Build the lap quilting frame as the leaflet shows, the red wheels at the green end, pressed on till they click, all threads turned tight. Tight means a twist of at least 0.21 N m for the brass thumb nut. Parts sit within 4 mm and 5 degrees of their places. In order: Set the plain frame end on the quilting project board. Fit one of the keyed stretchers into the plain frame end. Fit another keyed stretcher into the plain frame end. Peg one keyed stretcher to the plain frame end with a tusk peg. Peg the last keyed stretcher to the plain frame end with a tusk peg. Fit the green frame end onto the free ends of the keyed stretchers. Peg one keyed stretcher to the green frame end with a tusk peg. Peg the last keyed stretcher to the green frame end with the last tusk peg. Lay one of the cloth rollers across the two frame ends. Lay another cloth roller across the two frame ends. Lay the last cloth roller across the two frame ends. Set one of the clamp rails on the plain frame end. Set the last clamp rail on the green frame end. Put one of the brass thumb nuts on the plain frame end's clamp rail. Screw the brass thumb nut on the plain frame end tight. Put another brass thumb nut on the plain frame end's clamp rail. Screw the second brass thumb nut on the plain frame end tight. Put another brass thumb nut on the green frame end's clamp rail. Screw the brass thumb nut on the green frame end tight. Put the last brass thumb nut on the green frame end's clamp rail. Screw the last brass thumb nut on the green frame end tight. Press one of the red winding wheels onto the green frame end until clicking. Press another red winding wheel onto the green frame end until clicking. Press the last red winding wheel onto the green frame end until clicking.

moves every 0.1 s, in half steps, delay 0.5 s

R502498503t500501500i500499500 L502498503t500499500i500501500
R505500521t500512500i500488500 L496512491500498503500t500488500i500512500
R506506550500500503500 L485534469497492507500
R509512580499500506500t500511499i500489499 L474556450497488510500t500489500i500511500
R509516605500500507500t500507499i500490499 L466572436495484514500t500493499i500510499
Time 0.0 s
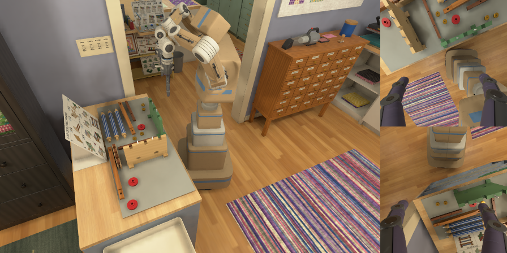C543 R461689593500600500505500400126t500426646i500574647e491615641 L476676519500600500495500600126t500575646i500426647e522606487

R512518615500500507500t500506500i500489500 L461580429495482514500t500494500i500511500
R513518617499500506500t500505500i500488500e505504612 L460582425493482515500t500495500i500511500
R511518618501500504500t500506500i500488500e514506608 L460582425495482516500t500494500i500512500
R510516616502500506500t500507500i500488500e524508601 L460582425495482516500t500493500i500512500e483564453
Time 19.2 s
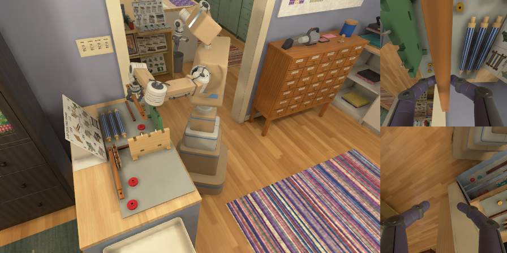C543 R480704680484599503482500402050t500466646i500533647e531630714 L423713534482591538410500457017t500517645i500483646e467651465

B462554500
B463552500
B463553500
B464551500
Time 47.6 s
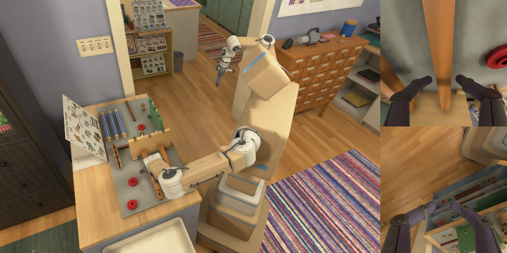C543 R554713589479598500488497401027t500477645i500520645e625641585 L452764441478585548409500459045t500531646i500470646e495678361

L558406448478498494500e500440503
Re469486495 L557408446478498494500
L557408446478498494500e501434512
L560404447476498495500e505416516
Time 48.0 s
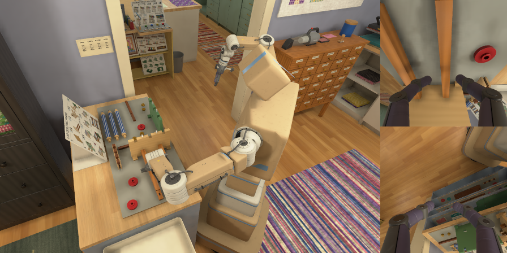C543 R553713590478598500490498400033t500475646i500524646e625641585 L459749433479588542409498458044t500530646i500470646e499669352

L558406448476496495500e510410520
L555410450478496494500e517410520
L552416452480498492500e524412520
L542436462484498495500e520430520
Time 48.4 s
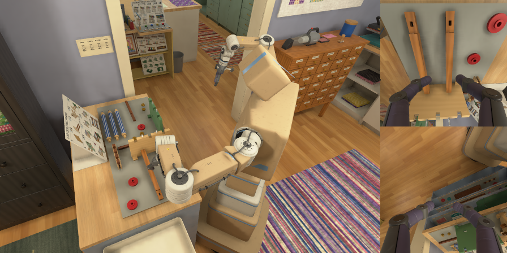C543 R553713590478598500490498400033t500475646i500524646e625641585 L469733423480593531410495457044t500530646i500470646e501660349

L531454475489498495500e512448523
L518476487
L508490494498500497500
hold
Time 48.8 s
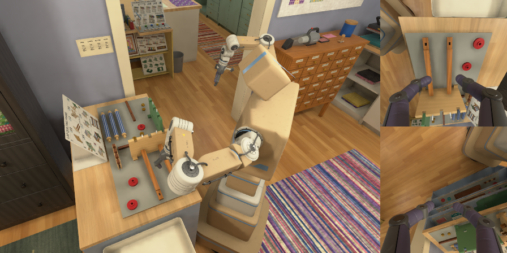C543 R553713590478598500490498400033t500475646i500524646e625640585 L481713412482597516411491456044t500530646i500470646e506643347

L506500498
hold
hold
R506500495
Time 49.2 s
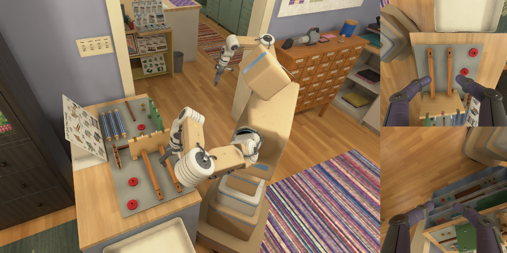C543 R553713590478598500490498400033t500475646i500524646e625640585 L486704406484598508411489455044t500530646i500470646e512633347

L506500501
R506500495
hold
L506498498
hold
